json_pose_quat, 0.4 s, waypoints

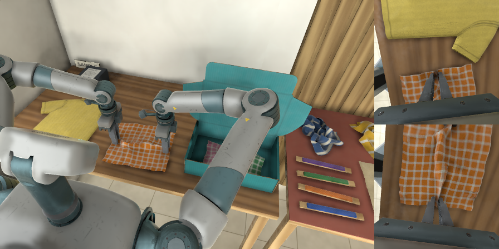R 525 -65 13, 0 0 -100, 100 6 0, 12. L 516 162 13, 0 0 -100, 100 7 0, 15. Base. Camera -125 -287 840, 70 15 -70, 24 -97 3
{"right": {"position": [0.525, -0.065, 0.013], "rotation": [0.000, -0.687, -0.726, 0.000], "gripper": 0.012}, "left": {"position": [0.516, 0.162, 0.013], "rotation": [0.001, -0.680, -0.733, 0.000], "gripper": 0.015}, "base": [0.000, 0.000, 0.000]}

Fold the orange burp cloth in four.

{"right": {"position": [0.525, -0.065, 0.009], "rotation": [0.001, -0.689, -0.725, 0.003], "gripper": 0.009}, "left": {"position": [0.516, 0.162, 0.009], "rotation": [0.002, -0.683, -0.730, 0.003], "gripper": 0.009}, "base": [0.000, 0.000, 0.001]}
